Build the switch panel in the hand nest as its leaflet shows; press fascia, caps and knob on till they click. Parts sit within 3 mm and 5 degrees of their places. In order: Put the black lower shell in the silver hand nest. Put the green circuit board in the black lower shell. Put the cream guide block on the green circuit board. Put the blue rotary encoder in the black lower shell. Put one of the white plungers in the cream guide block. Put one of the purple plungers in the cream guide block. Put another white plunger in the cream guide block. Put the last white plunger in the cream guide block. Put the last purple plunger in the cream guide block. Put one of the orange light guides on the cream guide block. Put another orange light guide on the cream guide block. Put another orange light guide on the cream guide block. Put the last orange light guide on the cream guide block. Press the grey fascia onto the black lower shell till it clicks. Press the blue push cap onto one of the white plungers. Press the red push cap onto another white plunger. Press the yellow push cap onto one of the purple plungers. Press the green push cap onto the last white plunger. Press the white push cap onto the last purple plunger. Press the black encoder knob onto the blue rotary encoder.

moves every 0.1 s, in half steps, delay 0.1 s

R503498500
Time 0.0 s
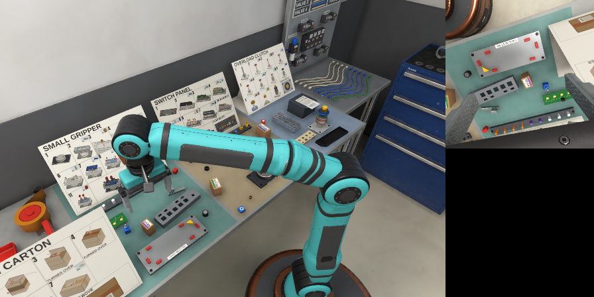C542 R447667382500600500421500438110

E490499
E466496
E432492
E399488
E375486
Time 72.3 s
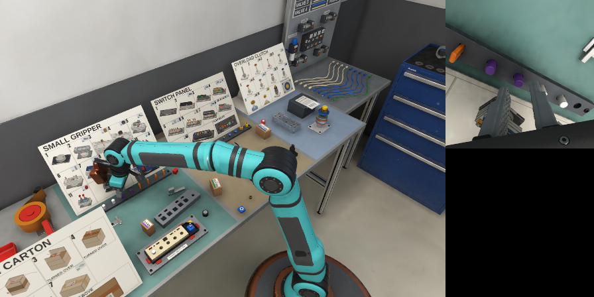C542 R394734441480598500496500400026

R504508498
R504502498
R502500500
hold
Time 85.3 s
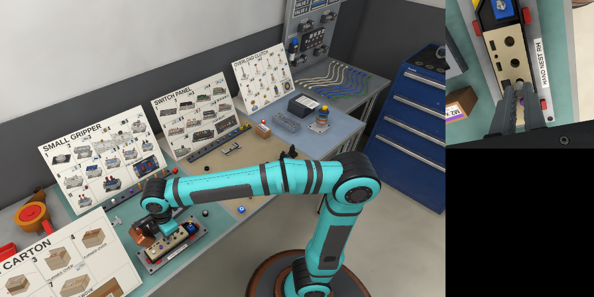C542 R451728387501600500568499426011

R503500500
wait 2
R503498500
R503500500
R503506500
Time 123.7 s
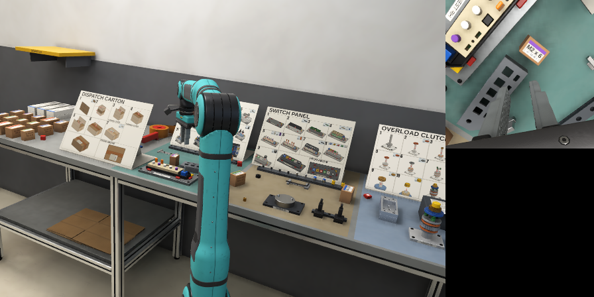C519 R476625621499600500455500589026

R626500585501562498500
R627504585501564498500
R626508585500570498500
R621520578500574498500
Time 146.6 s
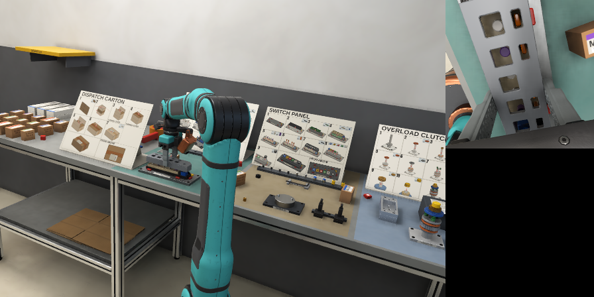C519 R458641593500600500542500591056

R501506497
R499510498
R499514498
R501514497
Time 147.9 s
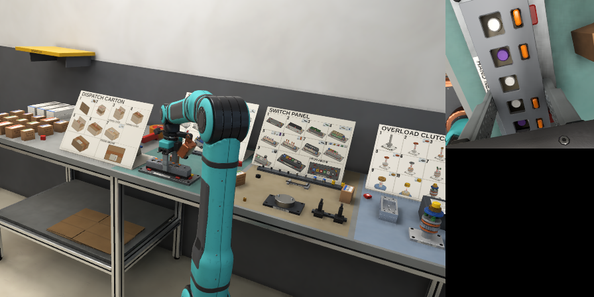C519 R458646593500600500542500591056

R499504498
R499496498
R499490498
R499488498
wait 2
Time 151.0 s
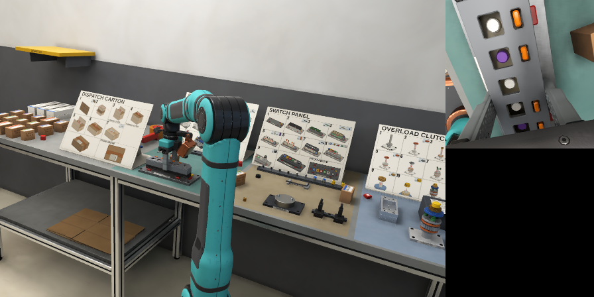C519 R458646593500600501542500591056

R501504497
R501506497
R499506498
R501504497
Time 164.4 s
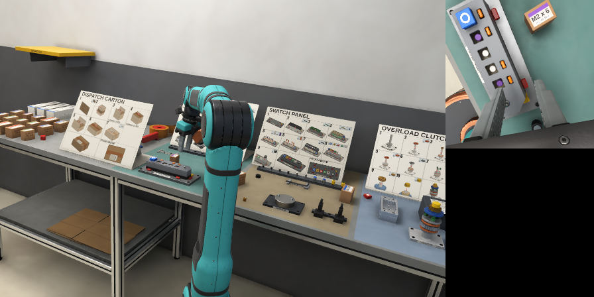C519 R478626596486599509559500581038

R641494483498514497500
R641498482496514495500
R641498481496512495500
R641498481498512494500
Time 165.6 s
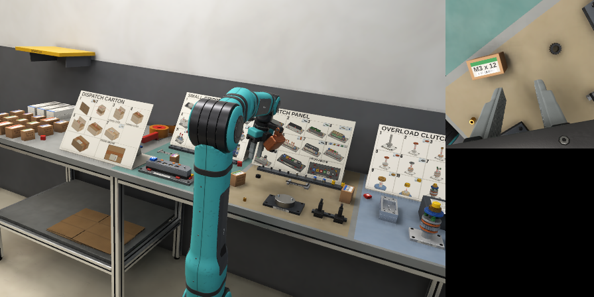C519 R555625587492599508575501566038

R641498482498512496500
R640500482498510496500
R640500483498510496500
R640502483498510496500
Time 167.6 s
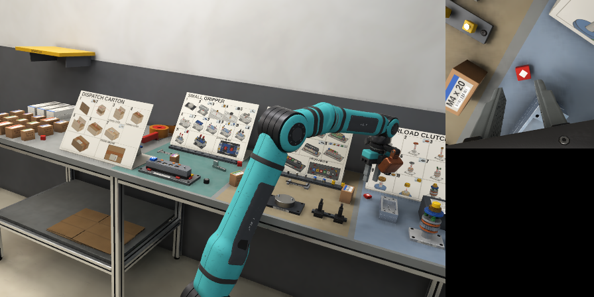C519 R665637574499600500595501531038

hold
hold
hold
hold
R498498499
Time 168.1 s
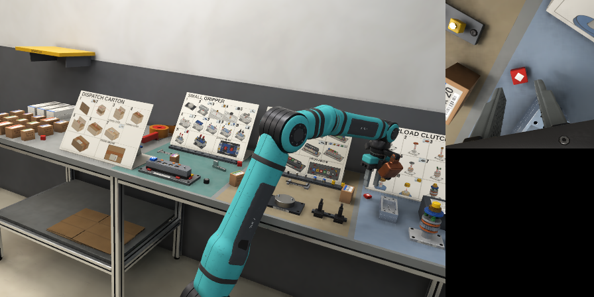C519 R666640574500600500595500530038

R497498501
R496498501
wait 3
R498504499
R498512499
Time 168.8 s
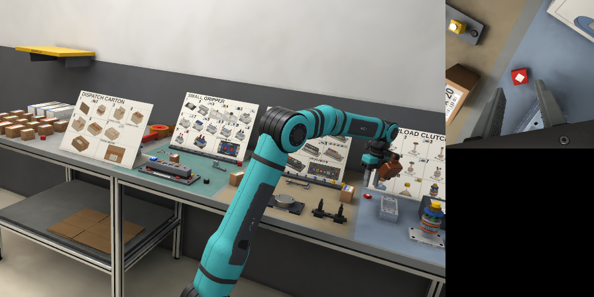C519 R666640574500600500595500530038

R498528499500502500500
R496538499
R496546499
R498542499
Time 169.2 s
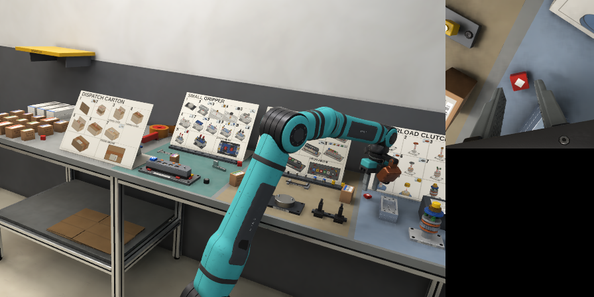C519 R665646574500600500596500529038

R498532499500502500500
R498518499
R496508499
hold
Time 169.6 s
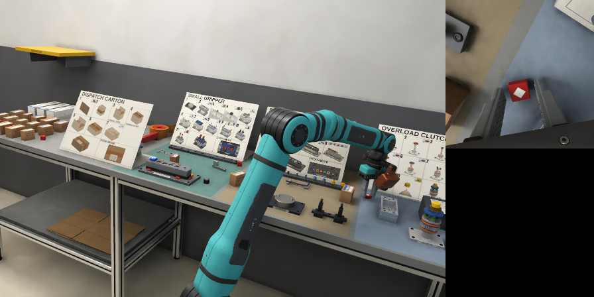C519 R666651574499600500596501529038

R498500499
R498498499
R498498499501500498462
hold
hold
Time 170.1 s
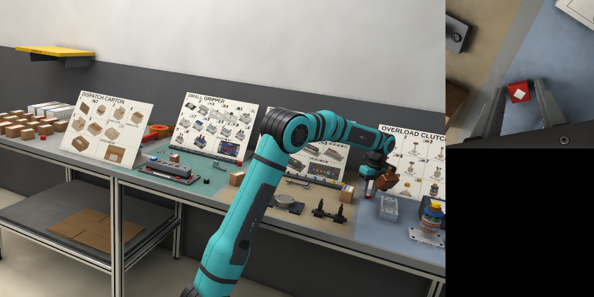C519 R666652574500600500596500529027

hold
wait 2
R498486499
R498472499
R498448499
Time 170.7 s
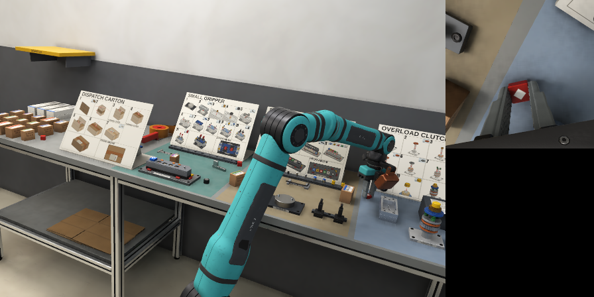C519 R666651574500600500596500529023

R494428498500498500500
R484412499500496500500
R466406502500492500500
R436414505500486500500
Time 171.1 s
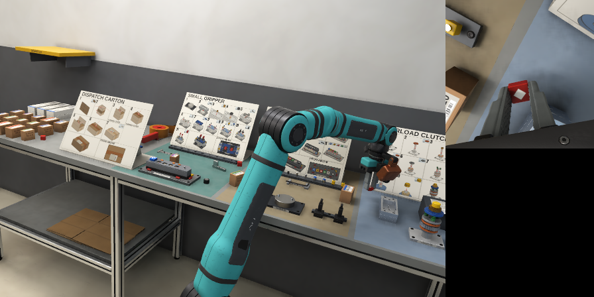C519 R664639574500600500595500530023

R407426508500482500500
R382446510500482500500
R372460511499482502500
R367474512499482502500
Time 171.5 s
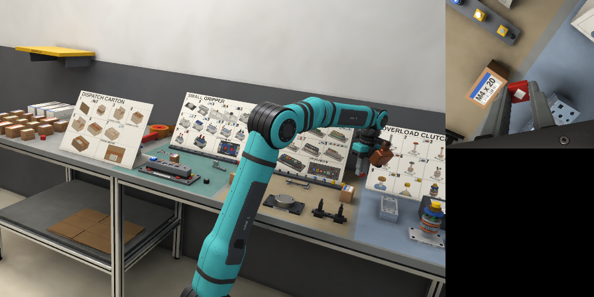C519 R648627576501600500592499539023

R366480511499482502500
R363486512502484501500
R364488511502486501500
R364490512502486501500
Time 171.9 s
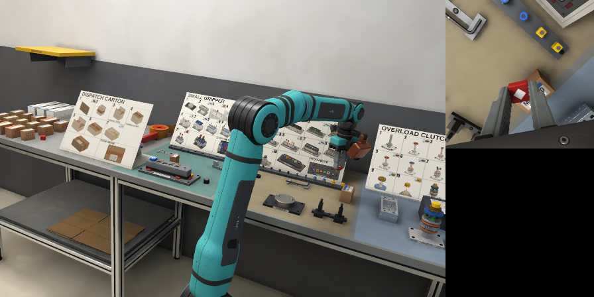C519 R625624578500600500587500549023

R364492512499488502500
R365494512499488502500
R365494512499488502500
R366496511502488501500
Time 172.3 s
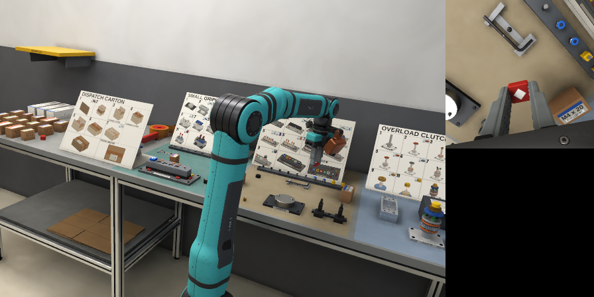C519 R601623580500600500583500555023

R364496511502488501500
R364498511502488501500
R365496512499488502500
R366498511500488503500
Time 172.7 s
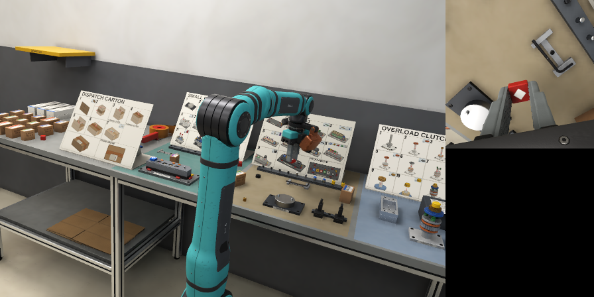C519 R577623582501600500579499562023

R366498511500490503500
R366498511502490501500
R365498514500490500500
R365498512502488501500
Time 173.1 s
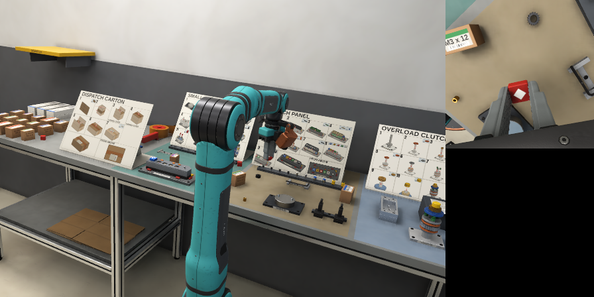C519 R550623585501600500574499567023

R365498512500488503500
R364498510500488503500
R366498511500488503500
R366500512500488503500
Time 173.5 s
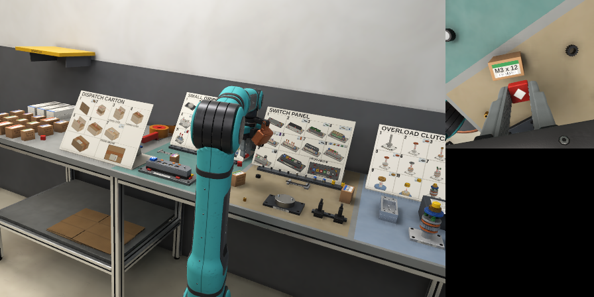C519 R530623587501600500570500572023

R365498512501488501500
R365500512501488501500
R365500513501488501500
R366502512500486503500
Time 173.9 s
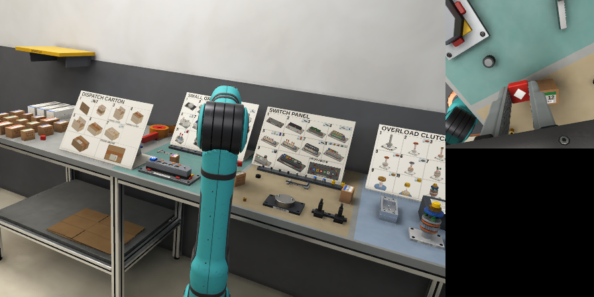C519 R503623589501600500563499577023

R365502512500486503500
R365504512500484503500
R365508513500484503500
R366512512500482503500
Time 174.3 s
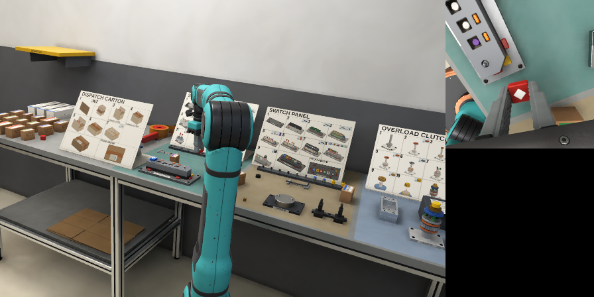C519 R482624591501600500557500582023

R368518512501480502500
R379530511501480502500
R397544510501482502500
R430556506499486503500
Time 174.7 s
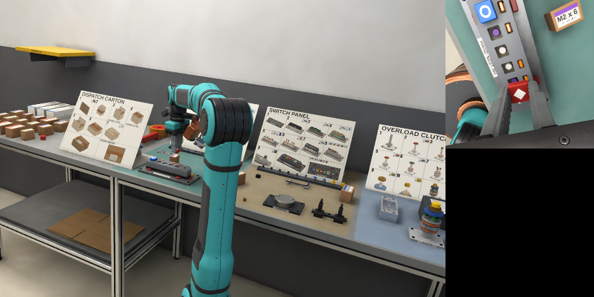C519 R458629593501600500546500589023

R463556503
R488542499
R497524499
R499510498
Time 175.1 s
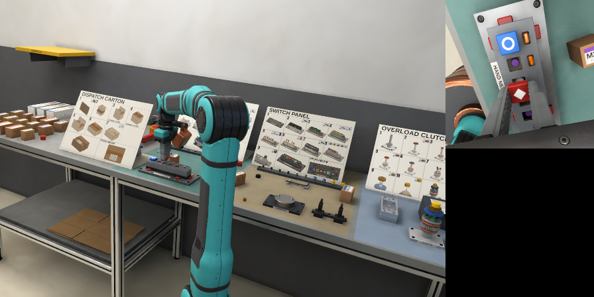C519 R453637594500600500542500591023

hold
hold
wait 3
R503496496
hold
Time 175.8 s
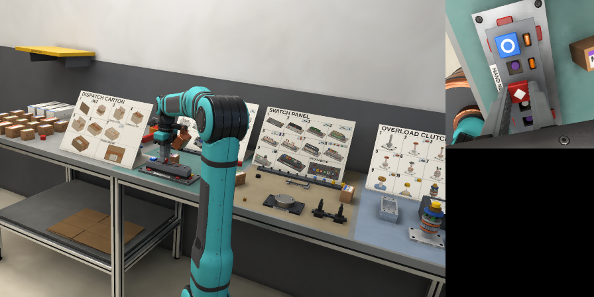C519 R453638594500600500543500591023

hold
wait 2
R503500496
R503502496
R503508496
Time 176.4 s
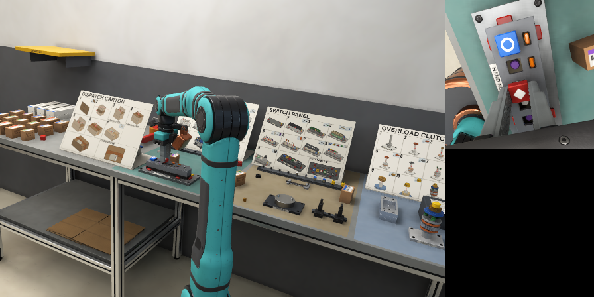C519 R453638594500600500543500590023

R501512497
R501514497
R501514497
R501512497
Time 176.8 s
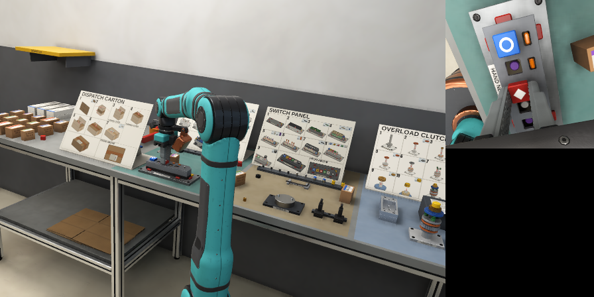C519 R453640594499600500543500590023

R501516497
hold
R501514497
R501508497
R501500497
R501496497
R501492497500498500500
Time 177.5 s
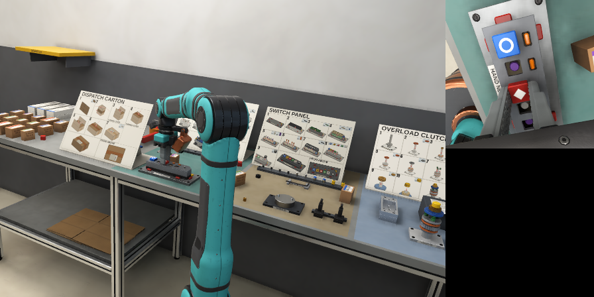C519 R453640594500600500543500590023

R501490497
hold
hold
hold
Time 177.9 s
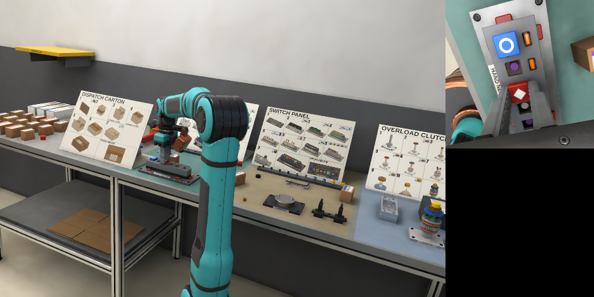C519 R453640594499600500542500591023

R501498497
R501500497502500499510
hold
R501498497
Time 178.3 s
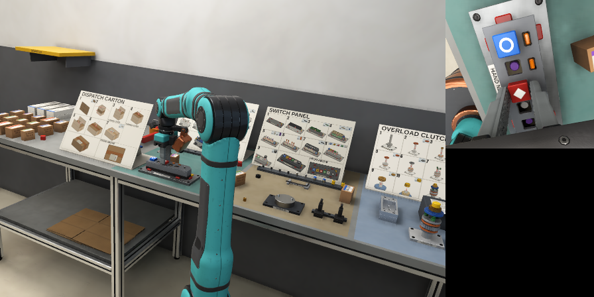C519 R453640594500600500542500591033

hold
hold
R501488497
R503474497
R512448497
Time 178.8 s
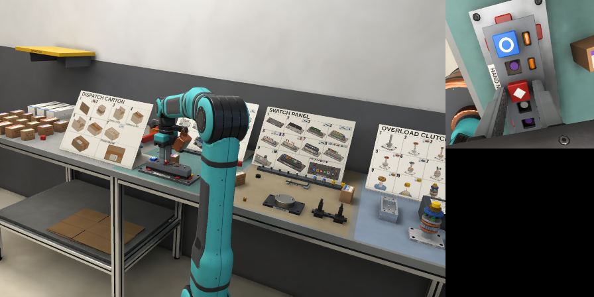C519 R453639594500600500542500591033

R526428494
R558422493500500500500
R592428488500500500505
R615436486
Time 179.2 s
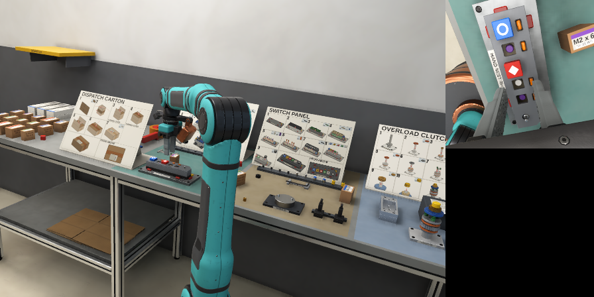C519 R464625593499600500542500591038

R625440484
R626444486499500498500
R626442486
R624440487
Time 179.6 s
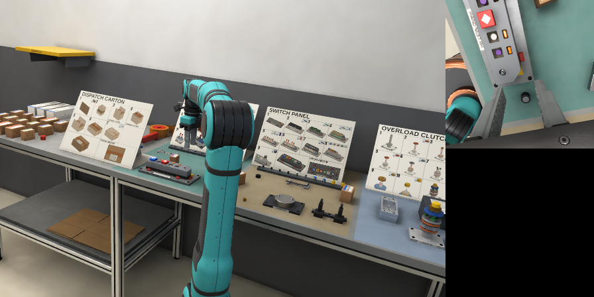C519 R484617591499600500542500591038

R621436486
R620434484
R621432486
R619432487
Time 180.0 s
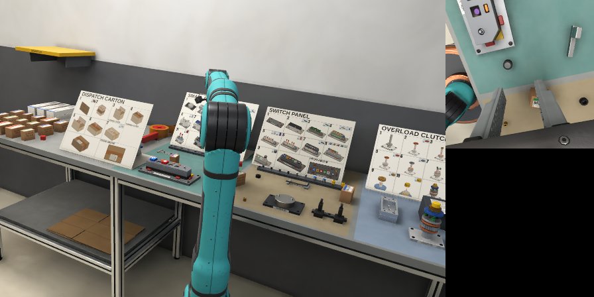C519 R508604588499600500542500591038

R619432487
R619432485
R619430487
R619428487
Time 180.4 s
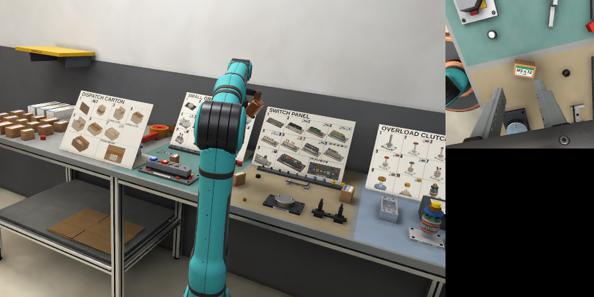C519 R526593586499600500542500591038

R618430488
R615432487
R609434487
R594442489
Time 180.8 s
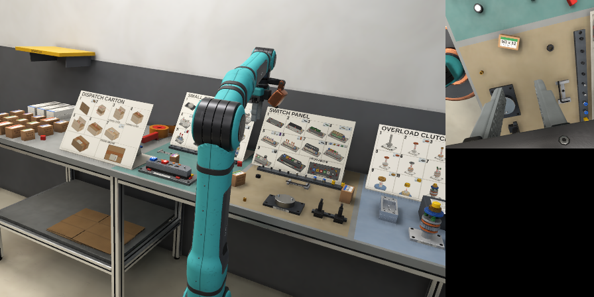C519 R549580584499600500542500591038

R575454492
R548470493
R526484495
hold
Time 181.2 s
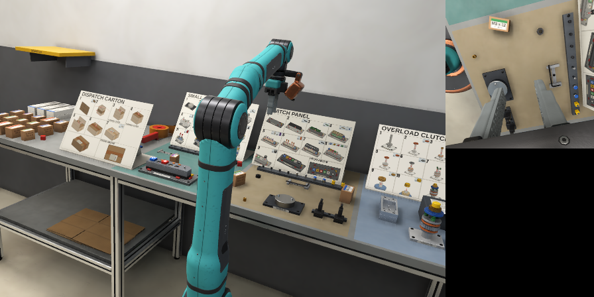C519 R557575583500600500542500591038

hold
R500498500
hold
hold
hold
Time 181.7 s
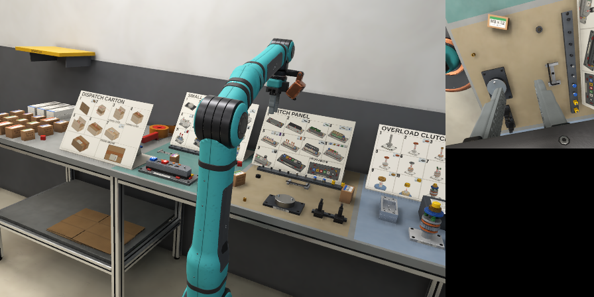C519 R557575583500600500542500591038

hold
R498498496500498500500
R497498497
hold
hold
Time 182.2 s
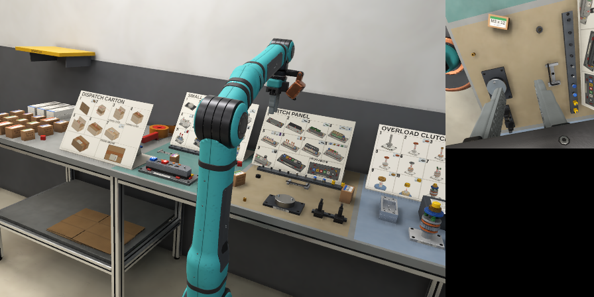C519 R557575583500600500541500591038

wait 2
B500502500
B500506500
B499511500
B498516500
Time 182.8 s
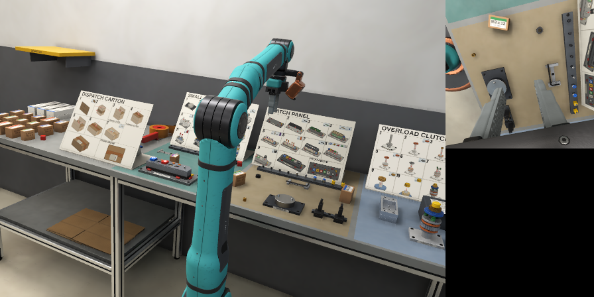C519 R556575584500600500541500591038

B498520500
B498525501
B498529501
B497534501
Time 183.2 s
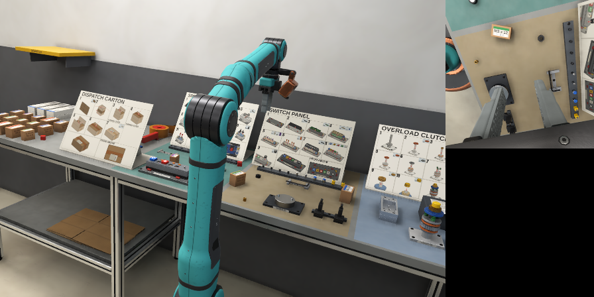C519 R548575587500600500541500591038

B497538500
B497543500
B497546500
B496550501
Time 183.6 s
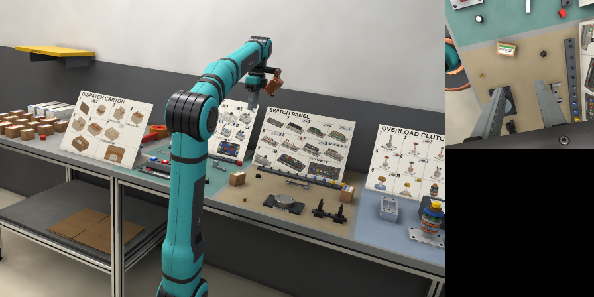C519 R534575594500600500541500591038

B496554501
B495558501
B495561501
B495564501
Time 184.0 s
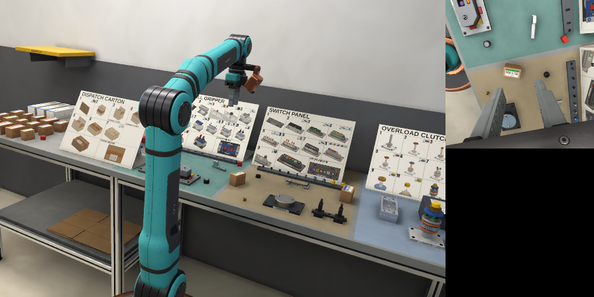C519 R513575603500600500541500591038

B495567501
B495569501
B494572501
B494574501
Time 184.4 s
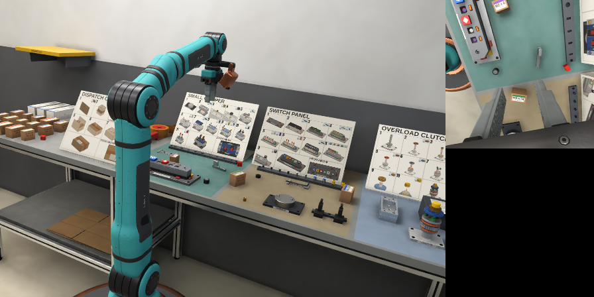C519 R488575614500600500541500591038

B494576501
B494577501
B494579501
B493581501
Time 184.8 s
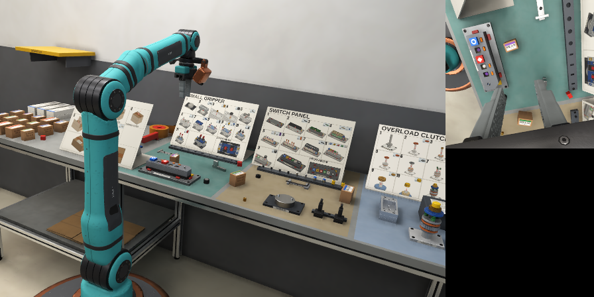C519 R460575627500600500540500592038

B493582502
B493582502
B494582501
B494582501
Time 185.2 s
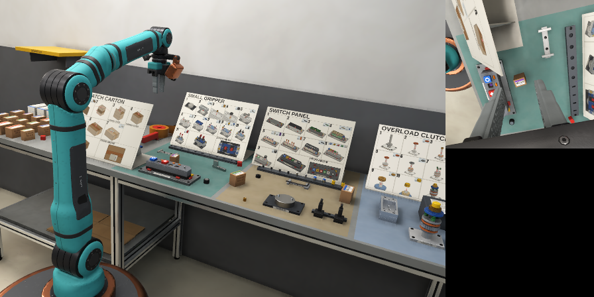C519 R429575641500600500540500592038

B494582501
B493582501
B494581501
B494580501
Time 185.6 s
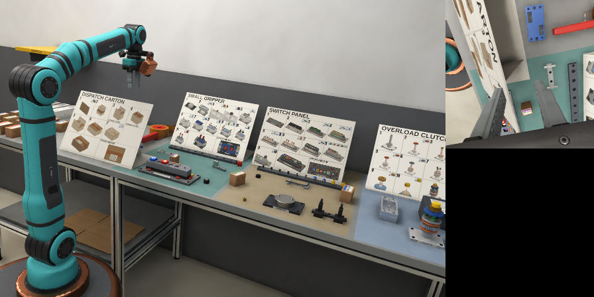C519 R399575654500600500540500592038

B494578502
B493577501
B494575501
B494573501
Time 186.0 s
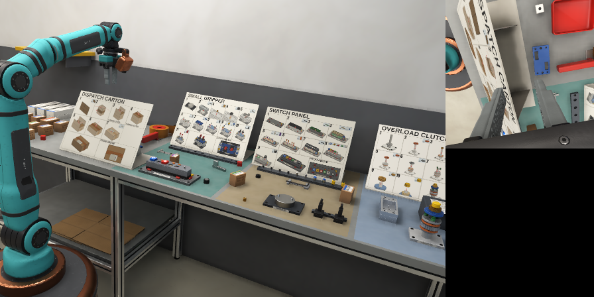C519 R370575667500600500539500592038

B495571501
B495568501
B495565501
B495562501
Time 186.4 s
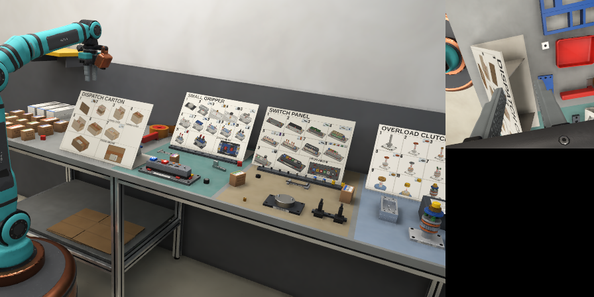C519 R341575680500600500539500592038

B495559501
B496556501
B496552501
B496549501
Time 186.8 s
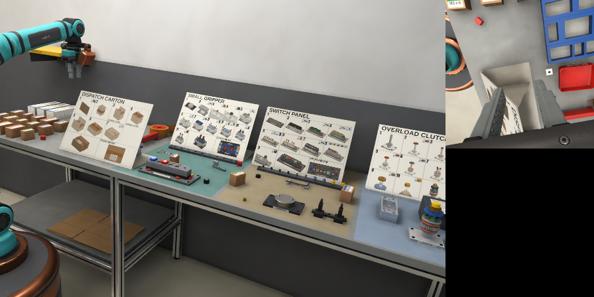C519 R322575688500600500539500592038

B496544501
B497540500
B497536500
B497532500
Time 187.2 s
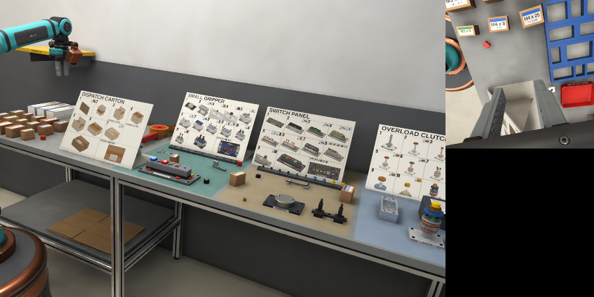C519 R305575694500600500539500592038

B498527501
B499523501
B499518500
B499514500
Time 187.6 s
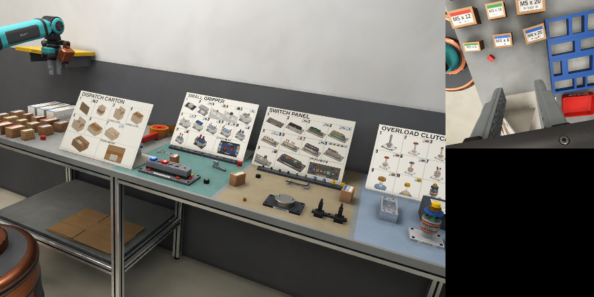C519 R295575699500600500539500592038

B499508500
hold
hold
hold
